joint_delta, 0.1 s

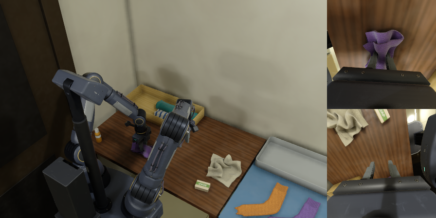R joints -13 19 2 102 -21 69 -50, 415 -166 181, -5 0 -100, -96 27 5, 39. L joints -10 39 11 114 -41 41 -36, 397 89 27, 1 0 -100, 100 0 1, 24. Torso joints 493. Base. Camera -607 -828 1376, 62 47 -63, 57 -82 -5

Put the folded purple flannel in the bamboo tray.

L505495507496510513489496 B500500500
